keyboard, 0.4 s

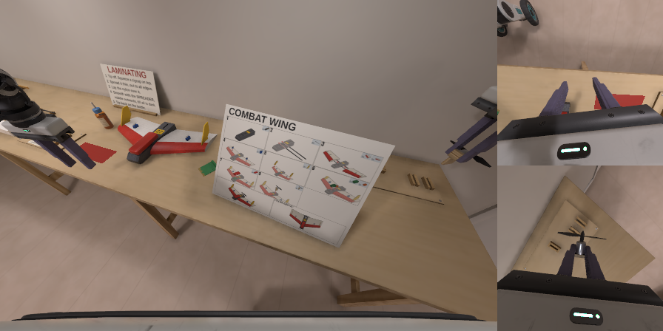R 598 332 335, 0 100 -1, 17 -1 -98, 23. L -558 408 367, -1 100 0, -99 -1 12, 62. Base. Head 0 49. Camera 505, 0 75 66, 100 0 0

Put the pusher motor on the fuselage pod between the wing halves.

R> a1 x23 L> f1 s1 B -73 -9 13.2
